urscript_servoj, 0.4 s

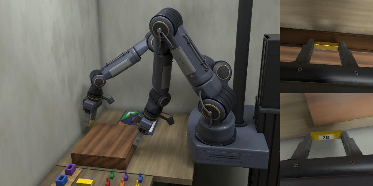R joints -28 69 -17 59 -13 47 34, 647 1 71, 26 -2 -97, 9 100 1, 61. L joints -22 36 -7 138 -123 25 134, 379 133 61, 43 0 -90, 0 100 0, 50. Torso joints 484. Base. Camera 92 1321 695, 21 -92 -33, -98 -22 -3
servoj([-0.4965, 1.2005, -0.2921, 1.0313, -0.2230, 0.8252, 0.5936]) # right
rq_move(114) # right
servoj([-0.3795, 0.6223, -0.1244, 2.4145, -2.1510, 0.4342, 2.3385]) # left
rq_move(139) # left
set_torso([0.484])
set_base([0.000, 0.000, 0.0000])

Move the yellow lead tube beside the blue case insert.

servoj([-0.4750, 0.9913, -0.2932, 1.2868, -0.2500, 0.7539, 0.5014]) # right
rq_move(132) # right
servoj([-0.3817, 0.6261, -0.1278, 2.4116, -2.1435, 0.4273, 2.3328]) # left
rq_move(161) # left
set_base([0.000, 0.000, -0.0001])
